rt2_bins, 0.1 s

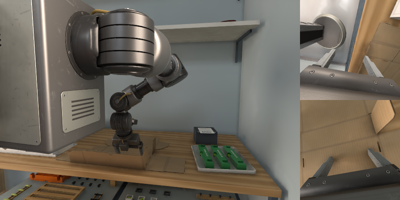R 531 -68 18, 51 3 -86, 7 -100 0, 106. L 327 123 105, 1 -2 -100, 100 7 1, 87. Base. Camera -276 -411 365, 95 29 -10, 29 -96 0

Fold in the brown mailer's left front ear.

0 128 128 127 128 128 128 8 126 128 110 128 128 128 53 128 128 128
